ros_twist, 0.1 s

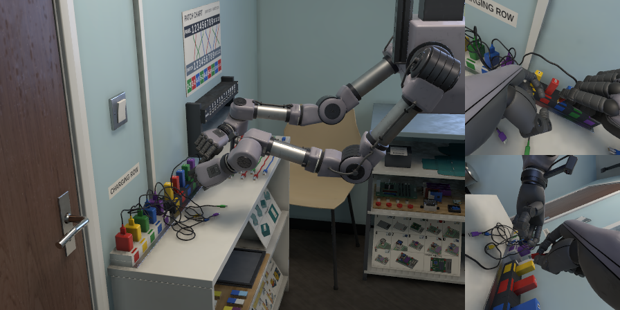R 718 60 136, 59 43 -69, -2 85 52, 0, tips 21 47 123, 22 62 125, 5 34 76, -11 33 67, -26 33 61. L 695 105 113, 29 -75 -59, -89 -44 12, 10, tips 16 -29 108, 22 -63 110, 5 -43 74, -11 -40 66, -27 -38 59. Base. Camera 326 1748 785, 16 -93 -34, -99 -16 -3

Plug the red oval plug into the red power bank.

right_twist: {linear: {x: 0.000, y: 0.000, z: 0.000}, angular: {x: 0.00, y: 0.00, z: 0.00}}
right_gripper: {position: 0.000}
right_thumb: {thumb_x: 0.000, thumb_y: 0.000, thumb_z: 0.000}
right_index: {index_x: 0.000, index_y: 0.000, index_z: 0.000}
right_middle: {middle_x: 0.000, middle_y: 0.000, middle_z: 0.000}
right_ring: {ring_x: 0.000, ring_y: 0.000, ring_z: 0.000}
right_little: {little_x: 0.000, little_y: 0.000, little_z: 0.000}
left_twist: {linear: {x: 0.000, y: 0.000, z: 0.000}, angular: {x: 0.00, y: 0.00, z: 0.00}}
left_gripper: {position: 0.010}
left_thumb: {thumb_x: 0.000, thumb_y: 0.000, thumb_z: 0.000}
left_index: {index_x: 0.000, index_y: 0.000, index_z: 0.000}
left_middle: {middle_x: 0.000, middle_y: 0.000, middle_z: 0.000}
left_ring: {ring_x: 0.000, ring_y: 0.000, ring_z: 0.000}
left_little: {little_x: 0.000, little_y: 0.000, little_z: 0.000}
cmd_vel: {linear: {x: 0.137, y: 0.124}, angular: {z: 0.19}}
